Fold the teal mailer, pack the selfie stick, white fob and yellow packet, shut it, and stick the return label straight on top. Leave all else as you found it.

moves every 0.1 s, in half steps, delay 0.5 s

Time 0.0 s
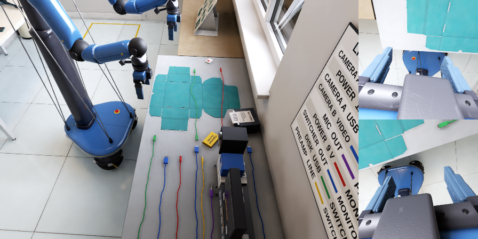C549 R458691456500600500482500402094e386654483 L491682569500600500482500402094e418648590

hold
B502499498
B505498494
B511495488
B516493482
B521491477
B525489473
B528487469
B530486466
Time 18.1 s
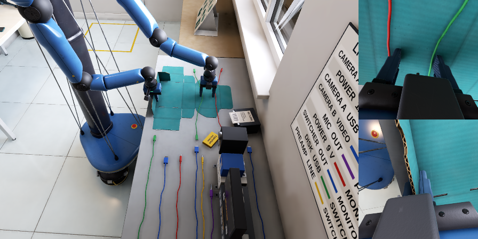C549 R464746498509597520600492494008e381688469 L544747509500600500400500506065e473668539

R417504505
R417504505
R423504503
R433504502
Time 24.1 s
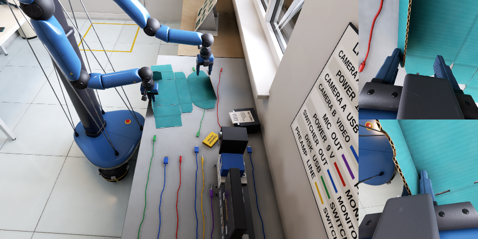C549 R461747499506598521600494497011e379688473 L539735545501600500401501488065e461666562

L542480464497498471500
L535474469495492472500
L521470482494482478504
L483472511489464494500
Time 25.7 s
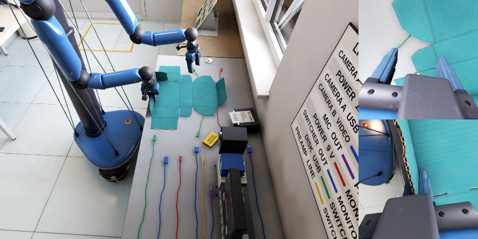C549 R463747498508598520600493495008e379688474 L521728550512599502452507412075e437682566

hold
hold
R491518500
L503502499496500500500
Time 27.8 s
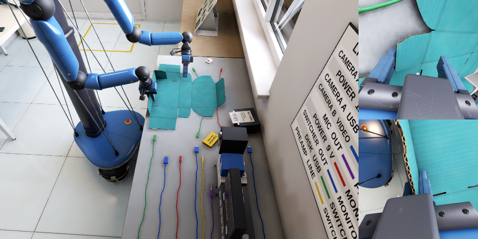C549 R461746498510597521599491494007e376689473 L510741547498588452497452412079e432684574

hold
R498500499502498501500
hold
hold
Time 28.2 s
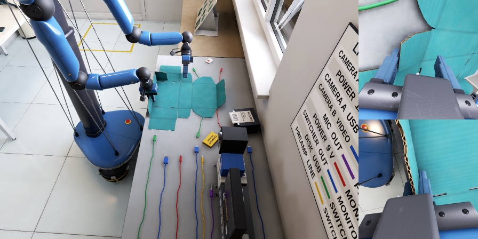C549 R461746498510597521599491493007e376689473 L510741547498588453497453412068e432684574

hold
hold
hold
R500504500
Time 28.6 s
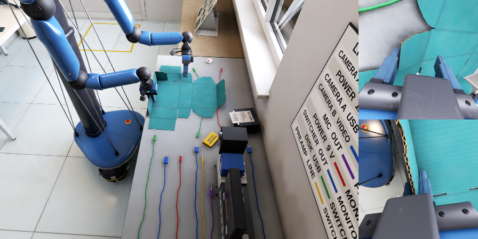C549 R461746498510597521599491493007e376689473 L511741547498588453497453412068e432684574

R500508500 L499498497
R500510500 L498488487507500499500
L497476471513502500500
L498468453516502500500
L498466442519502499487
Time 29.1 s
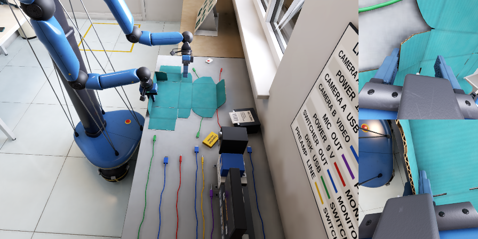C549 R461746498510597521599491493007e376689473 L511741547498588453497453412068e432684574

L497480435521502500500
L499502431519500499475
L498528437512500500500
L499546447507500499496
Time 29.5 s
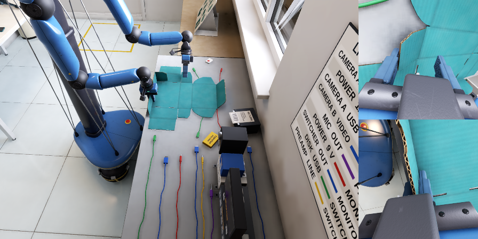C549 R461747498510598520599491493007e376689473 L510738544498590457496457410068e432684573

L499550465
L500544479
L500528491
hold
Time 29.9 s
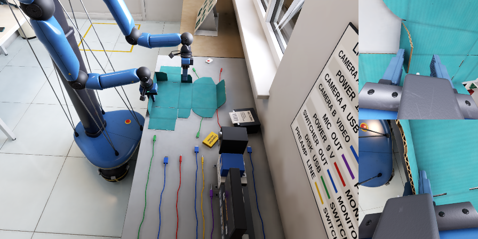C549 R461747498511597520599491493007e376689473 L509734530498596471495471404044e433683566

hold
L475496504
L450488509499502502500
L439480508498510499500
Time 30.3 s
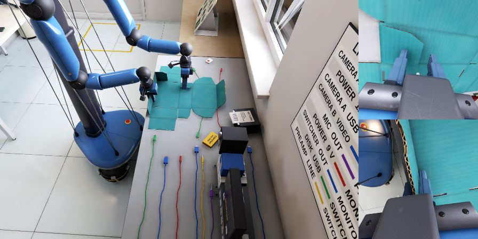C549 R461747498510597520599491493007e376689473 L509744522499597475495475403040e434682563

L438472505500522496497
L445470500501538489500
L456470492501554485494
L460472490501560485500
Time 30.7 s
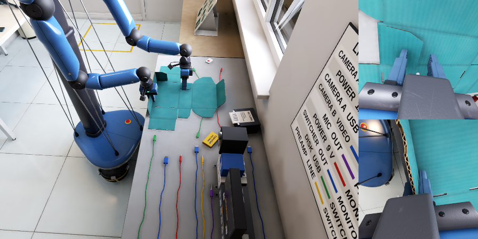C549 R461747498510597520599491493007e376689473 L507744522499597475495475403040e432683563

L461470488503562486500
L461470488503562486500
L461472488501560485496
L461476488501560485500
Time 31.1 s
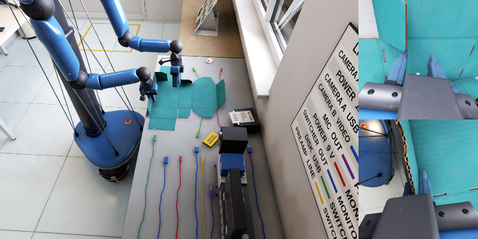C549 R461747498511597520599491493007e376689473 L494738523499597475478476406040e420687567

L458480489503560486500
L450482487501562485500
L440484485501560485496
L439490487502560483500
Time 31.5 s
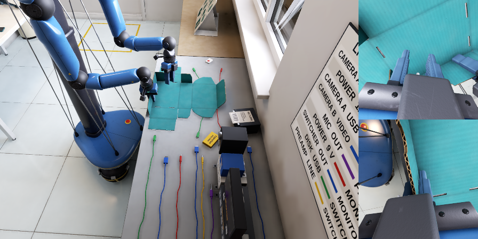C549 R461747498511597520599491493007e376689473 L485731521500597477435483426034e414688568

L443502487501558485497
L458530489500542491500
L477556492500522496500
L493578496501508498500
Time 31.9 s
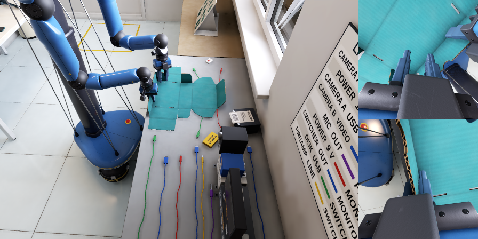C549 R461747498510597520599491493007e376689473 L475726518501598478407493464030e408689570

L503586499500502500496
L504570500500500500500
R499508502502498501510 L504548500500500500481
R499508502502498501509 L503524499
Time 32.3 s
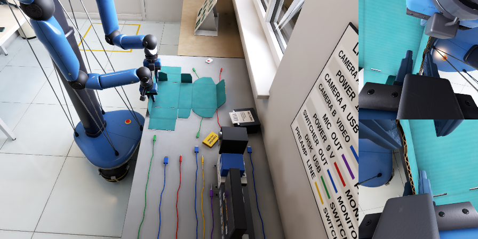C549 R461747498511597520599491493007e376689473 L463728515504598479400504503023e400689576

hold
hold
hold
hold
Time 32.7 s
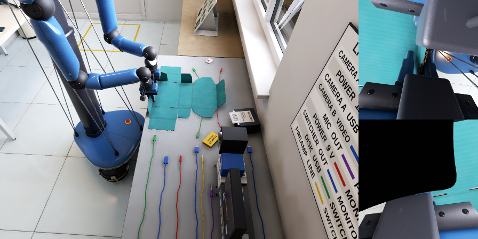C549 R461747498511597520599491493007e376689473 L462744515503598479400505507019e398689577

hold
R502508501502500501500
hold
hold
